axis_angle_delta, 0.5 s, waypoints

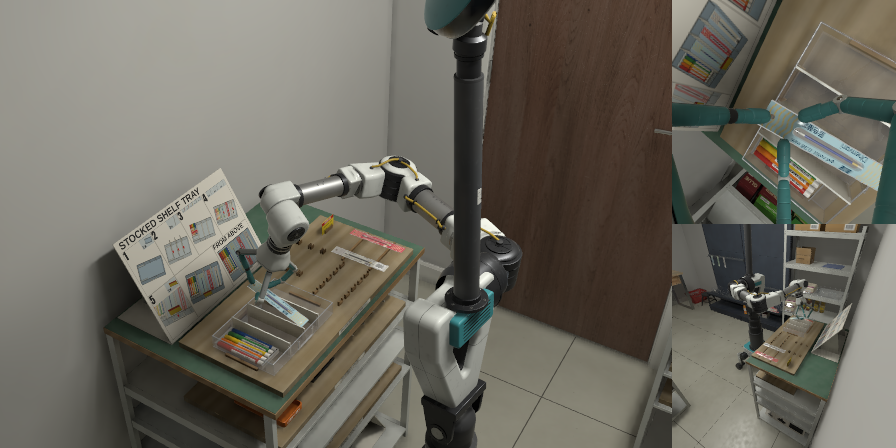R 580 46 109, 39 4 -92, -91 -12 -39, 34, tips 0 -23 168, 20 12 168, -21 12 167. Base. Camera -610 1147 1491, 52 -62 -59, -77 -64 0

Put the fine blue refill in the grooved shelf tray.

position: -0.2 3.8 -0.4; rotation: 0.39 -0.92 0.00 1.5; gripper: 3.1; thumb: 0.0 0.0 0.0; index: -0.2 -0.1 -0.1; middle: 0.3 0.0 0.0
base: 0.0 0.0 0.0
